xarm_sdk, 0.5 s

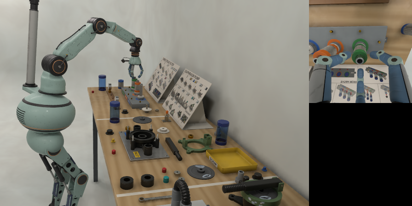R 602 -15 147, -1 -1 -100, 86 51 -1, 53, tips 0 -35 146, 30 17 146, -30 17 146. Base. Camera -852 -1690 641, 68 67 -30, 72 -70 5
arm.set_servo_cartesian([602.2, -15.1, 147.0, -179.3, 0.0, 120.6])
arm.set_gripper_position(318)
arm.move_thumb(0.0, -34.5, 146.4)
arm.move_index(29.9, 17.2, 146.2)
arm.move_middle(-30.2, 17.3, 146.2)
base.move(0.0, 0.0, 0.0)

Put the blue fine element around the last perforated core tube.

arm.set_servo_cartesian([616.5, 92.6, 161.3, -179.3, 0.2, 107.6])
arm.move_thumb(0.0, -34.0, 146.4)
arm.move_index(30.0, 17.2, 146.2)
arm.move_middle(-29.5, 17.0, 146.2)
